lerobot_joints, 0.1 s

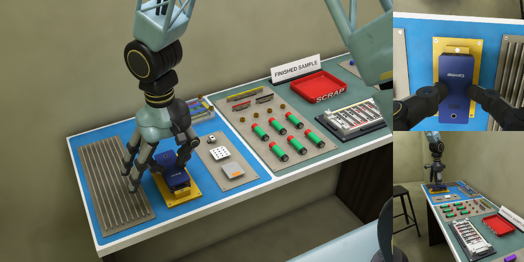R joints -2 39 12 119 -19 24 -61, 610 122 67, 0 0 -100, 0 100 0, 25, tips 0 -27 176, 30 99 175, 0 22 179, -30 99 175. Torso joints 549. Base. Camera -24 287 670, 73 -28 -62, -40 -91 -7
{"j1.pos": -2.5, "j2.pos": 38.9, "j3.pos": 12.1, "j4.pos": 118.9, "j5.pos": -19.1, "j6.pos": 23.8, "j7.pos": -60.8, "grip.pos": 16, "thumb_x.pos": 0.0, "thumb_y.pos": -26.6, "thumb_z.pos": 176.4, "index_x.pos": 30.3, "index_y.pos": 99.4, "index_z.pos": 174.9, "middle_x.pos": 0.0, "middle_y.pos": 21.5, "middle_z.pos": 178.9, "ring_x.pos": -30.3, "ring_y.pos": 99.4, "ring_z.pos": 174.9, "t1.pos": 549.1, "forward.pos": 0.0, "left.pos": 0.0, "turn_left.pos": 0.0}

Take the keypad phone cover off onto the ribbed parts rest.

{"j1.pos": -2.3, "j2.pos": 38.4, "j3.pos": 12.2, "j4.pos": 118.9, "j5.pos": -19.0, "j6.pos": 24.3, "j7.pos": -60.9, "grip.pos": 7, "thumb_x.pos": 0.0, "thumb_y.pos": 5.2, "thumb_z.pos": 161.5, "index_x.pos": 30.3, "index_y.pos": 99.2, "index_z.pos": 175.0, "middle_x.pos": 0.0, "middle_y.pos": -24.5, "middle_z.pos": 151.9, "ring_x.pos": -30.3, "ring_y.pos": 99.2, "ring_z.pos": 175.0, "t1.pos": 549.0, "forward.pos": 0.1, "left.pos": 0.0, "turn_left.pos": 0.0}
